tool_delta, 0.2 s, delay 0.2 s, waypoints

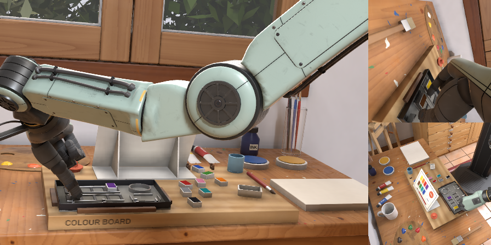R -182 335 981, 51 85 14, -29 2 96, 20, tips 19 28 149, 20 82 150, 8 54 76, -14 51 67. Base. Camera 397, 2 20 98, 100 -9 0

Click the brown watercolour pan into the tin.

R494481489518500488499t501501500i500500500m500499509r500498510 B499500500
